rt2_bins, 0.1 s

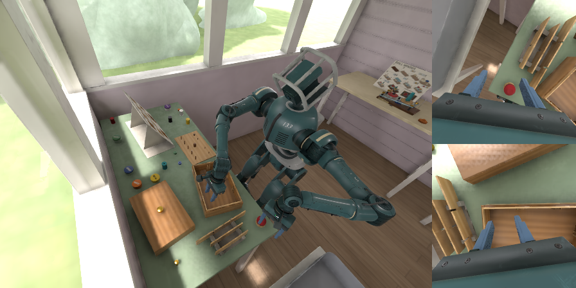R 552 104 107, 21 0 -98, 3 -100 0, 44. L 417 371 158, 21 5 -98, 31 -95 2, 70. Base. Camera 818 528 949, -38 -60 -70, -88 47 8

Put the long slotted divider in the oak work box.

0 128 128 128 128 128 128 152 128 128 128 128 128 128 93 129 138 129
